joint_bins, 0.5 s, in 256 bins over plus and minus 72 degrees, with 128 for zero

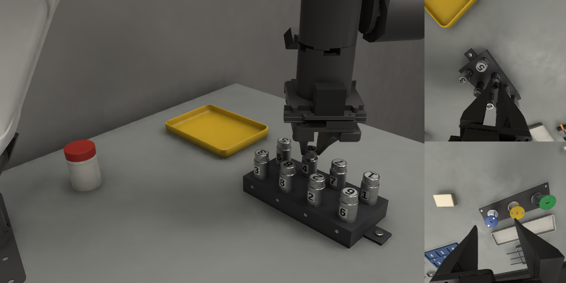R joints 1 29 68 87 92 1, 399 -299 127, -6 -4 -100, -1 100 -4, 75. L joints 26 30 80 71 91 -100, 446 163 66, 0 1 -100, 81 -58 -1, 17. Camera 104 -183 328, 44 77 -47, 85 -52 -4

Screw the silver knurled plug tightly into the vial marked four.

128 128 128 128 128 128 255 128 128 126 128 128 136 114
